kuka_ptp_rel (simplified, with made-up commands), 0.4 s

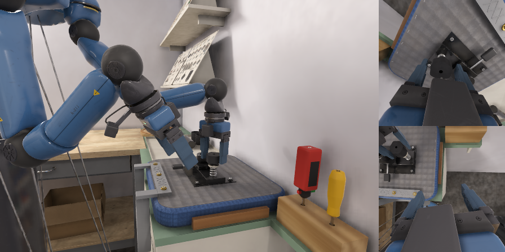R joints 19 2 129 22 -106 -33, 483 -265 220, 47 23 -85, 44 -90 0, 94. L joints -27 39 63 0 -103 -109, 593 -49 142, 0 0 -100, -69 72 0, 68. Torso joints 804. Base. Camera 491 -733 368, 3 98 -17, 100 -3 1

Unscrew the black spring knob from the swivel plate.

R: PTP_REL {A1 -0.05, A2 -0.02, A3 0.06, A4 -0.03, A5 -0.01, A6 0.04}
L: PTP_REL {A1 0.01, A2 0.00, A3 -0.16, A4 0.01, A5 0.08, A6 -0.01}
L: GRIP(28.3)
